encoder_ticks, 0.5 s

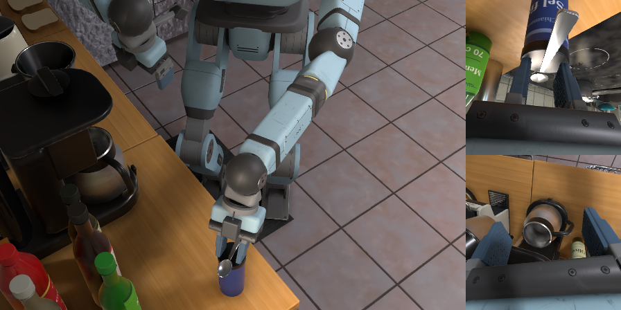R joints 108 20 -101 72 -60 105 -100, 644 -124 374, -33 -6 -94, 43 88 -21, 94. L joints 77 -2 -59 23 51 -65 12, 908 99 153, 42 -8 -91, 19 98 0, 32. Torso joints 403. Camera 1431 190 1055, -65 -11 -76, -17 99 0
3275,2276,895,2872,1371,3244,911,94,2922,2020,1373,2313,2630,1309,2188,32,403

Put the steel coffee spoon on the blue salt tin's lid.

3275,2276,895,2872,1371,3244,912,94,2922,2036,1373,2356,2624,1285,2213,93,403
